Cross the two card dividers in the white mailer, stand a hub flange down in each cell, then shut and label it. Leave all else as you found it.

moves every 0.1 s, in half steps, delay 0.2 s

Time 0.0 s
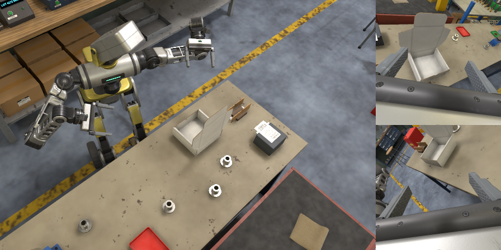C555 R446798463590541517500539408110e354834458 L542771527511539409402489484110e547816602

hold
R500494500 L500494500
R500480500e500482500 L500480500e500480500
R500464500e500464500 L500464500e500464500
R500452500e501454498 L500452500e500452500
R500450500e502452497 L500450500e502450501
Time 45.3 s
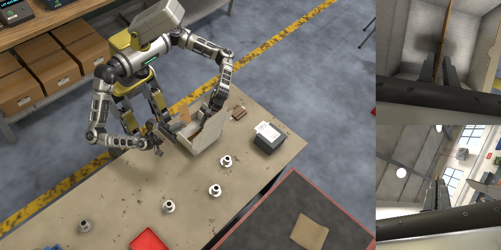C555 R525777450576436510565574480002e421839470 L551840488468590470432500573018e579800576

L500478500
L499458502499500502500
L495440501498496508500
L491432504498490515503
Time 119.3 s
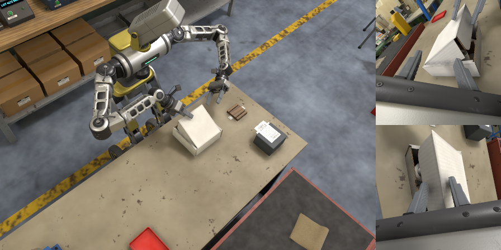C555 R533824493577564494552434446040e435796450 L562819511466520408439570538061e576809634

R497514501498500499500
R497506501508500510504e501486498
R497502501516500516500
R498500503520500521503
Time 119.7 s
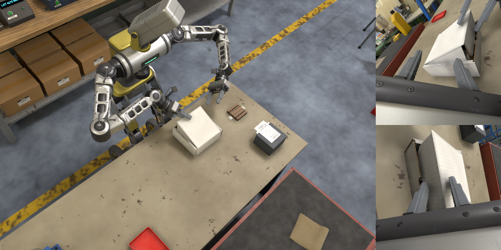C555 R532828494579560492548429449042e435797450 L562819511466520408439570538061e576809634

R496502507523500523500
R493504508523500521507
R492514509515500514500
R491520511506500506507
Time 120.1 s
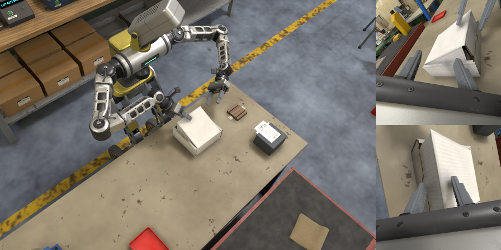C555 R531828494570571500557443440047e436794450 L562819511466520408439570538061e576809634

R490528513
R489528510502500501503
R491530507503500502500
R495530504
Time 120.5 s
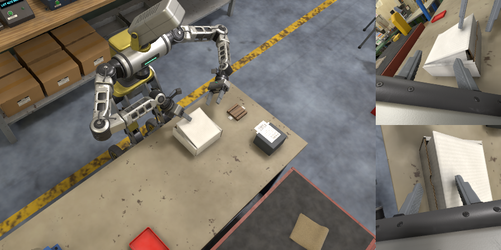C555 R529832496566575504560451437062e436795450 L562819511466520408439570538061e576809634

R498524503502500504500
R498518503
hold
R499506502
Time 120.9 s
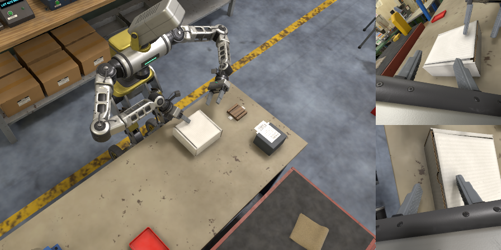C555 R528837497565576506560453436065e435799451 L562819511466520408439570538061e576809634

hold
hold
R500484500e501482498 L525504494506494494497
R500466500502500501495 L549506488512488488494
R500458496503500502500 L557506487513486487500
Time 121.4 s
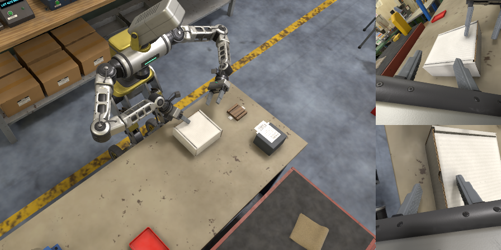C555 R528838498565576506561453436065e435798450 L562819511467521408439570538061e576808633

R501464491507500504485 L551506489510486487497
R502464478512498507500 L548506489510486487500
R500462465518498509483 L548506489510488487500
R496462444523498512500 L544504489509490489500
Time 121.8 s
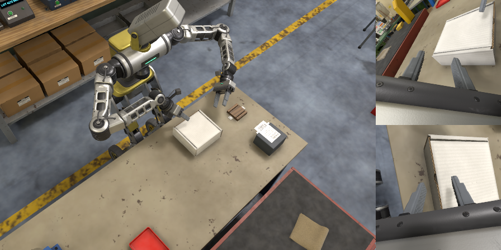C555 R528830496563577509562457434049e434793450 L573821508479531407442572538052e578804631

R493464423527498514496 L540504491511490490495
R488472411528498515500 L543504491511488490500
R483486408530498516500 L547506491510486487497
R483498413528498515500 L548506489510488487500e509486482
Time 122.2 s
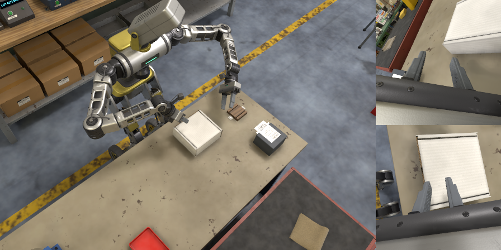C555 R527823485557580521565472430028e429791450 L582822506487538408445574539047e579803628

R481504423525498513500 L546506490511488490500
R484508441517498510500 L545504492509488489500
R489506461510498506500 L542506493509490489496
R495504481505500503500 L545504492509490489500
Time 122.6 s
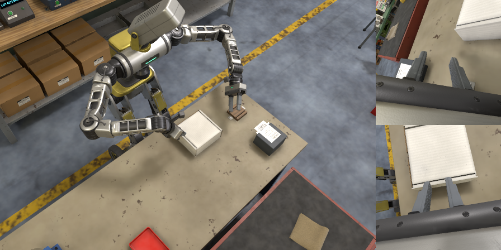C555 R523822465547579540568496427028e427793450 L593823504500546411448576539044e581800624

L547504491512488488500
L546504490510488487500
L543506491509488489500
L544504494509488489500
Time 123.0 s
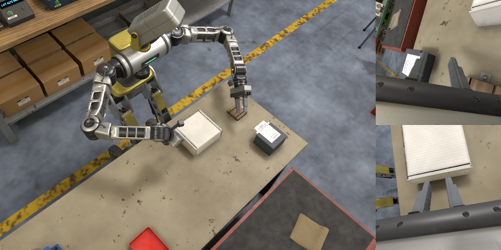C555 R522823461546578543568500427028e427794450 L602824502512552416451577541040e583800619

L545504492509488489500
L549504492512488488500
L555504491513486487500
L554504493511486486500
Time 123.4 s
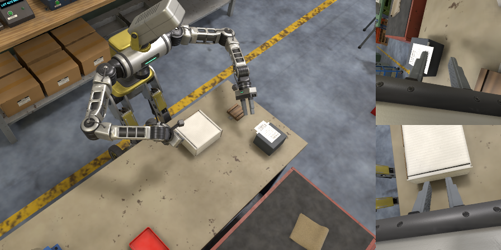C555 R522823462546578543568500427028e427794450 L611825501522556420453578542040e583799615

L545504492510488487500
L526502495
hold
hold
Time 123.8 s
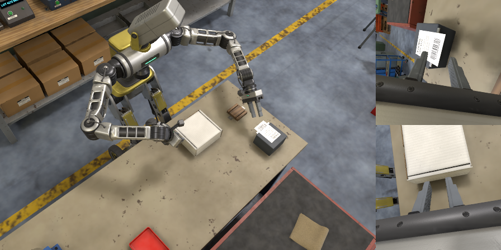C555 R522823462546578543568500427028e427794450 L621826499534559427457579544040e584799608

hold
L504508486
L507518474
L510524468
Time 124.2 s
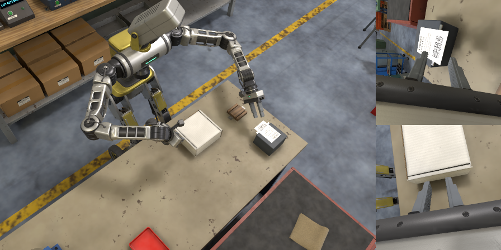C555 R522822462546578543568500427028e427794450 L623826497535560428457579544040e584799607

L510524471
L510520476
L511516478500500500474
L508506486
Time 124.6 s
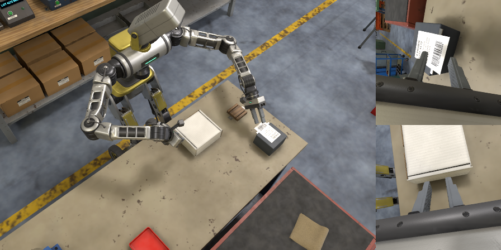C555 R522823462546578543568500427028e427794450 L625831492535560428457579544040e584800601

L504496493500500500464
L504488498
L499506502
hold
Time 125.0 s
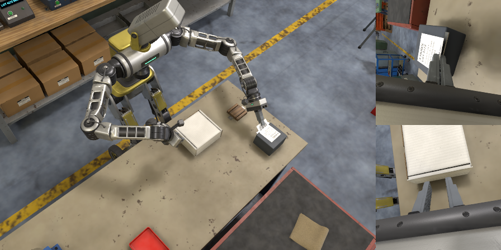C555 R522822462546578543568500427028e427794450 L626830489536559427458579544000e584801597

hold
L500488500
L500468500
L499450502
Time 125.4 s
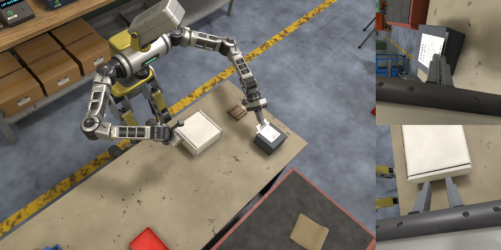C555 R522823461546578543568500427028e427794450 L626829489535560428457579544000e584800597

L499446502
L500436500
L498430499
L488434500e502464497
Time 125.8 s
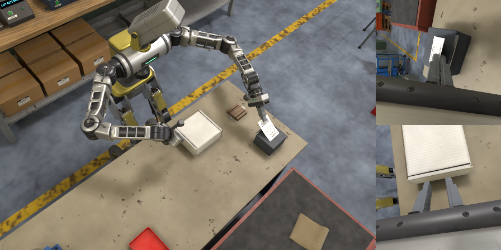C555 R522823462546578543568500427028e427794450 L626817489535560428457579544000e585796597

L473446498
L444470496
L417492494500502500500
L400504491
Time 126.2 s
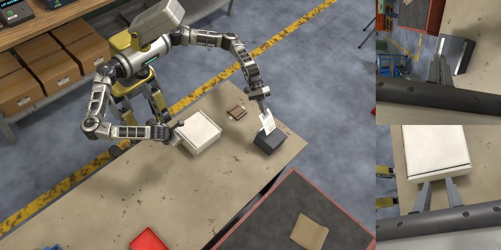C555 R522823462546578543568500427028e427794450 L622806489535560428457579544000e585790596

L396506491
L391506491
L391506491
L391506491500502500500
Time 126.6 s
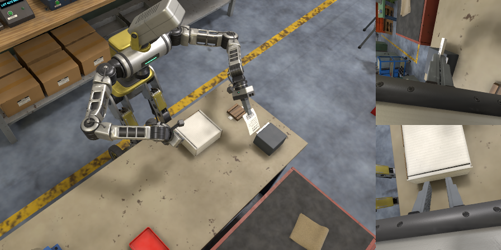C555 R522823462546578543568500427028e427794450 L598807487535560428458579545000e585790597

L391508491
L390508492
L390506492
L391506491502502501500
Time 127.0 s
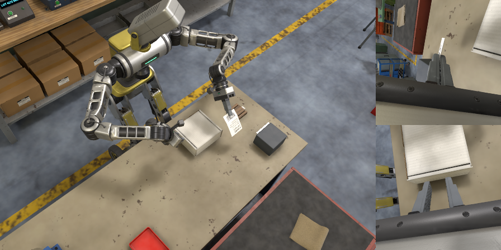C555 R522823462546578543568500427028e427794450 L578808486534559427458579545000e584790593

L394506490
L402506492e482490440
L413510497e478490443
L441518502
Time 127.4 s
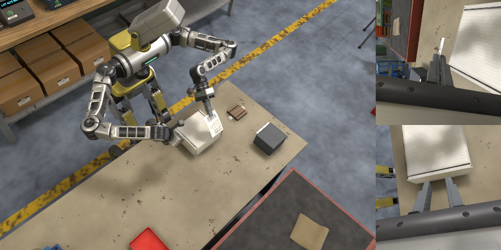C555 R522823461546578543568500427028e427794450 L552810484534560427458579546000e580789578

L465524507
L487518506
hold
L500500500
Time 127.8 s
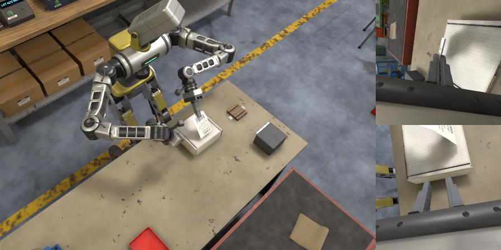C555 R522823462546578543568500427028e427794450 L543814485534560427458579546000e578790572

hold
L500502500
L499514502
L494528506
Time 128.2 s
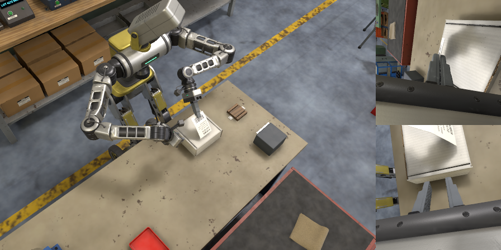C555 R522823462546578543568500427028e427794450 L543814485534560427458579546000e578790572

L488534512
L484536518
L484534518
L486532515
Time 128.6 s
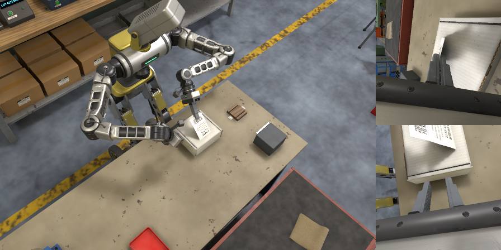C555 R522823461546578543568500427028e427794450 L541819487533560427458578546000e578792572

L488532512
L490532508
L493532508
L494528506500500500512
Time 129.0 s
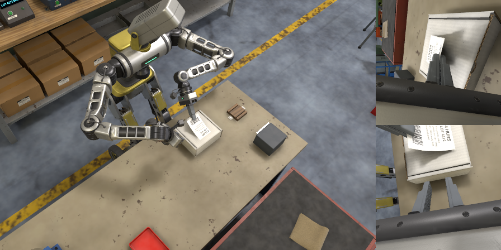C555 R522823461546578543568500427028e427794450 L539827490534560427458579546000e578798573

hold
hold
hold
L500498500
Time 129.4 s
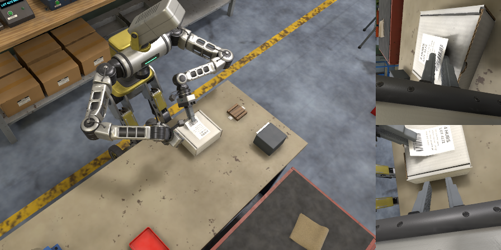C555 R522823462546578543568500427028e427794450 L538831491534560427458579546012e578800573

hold
hold
hold
L489500514
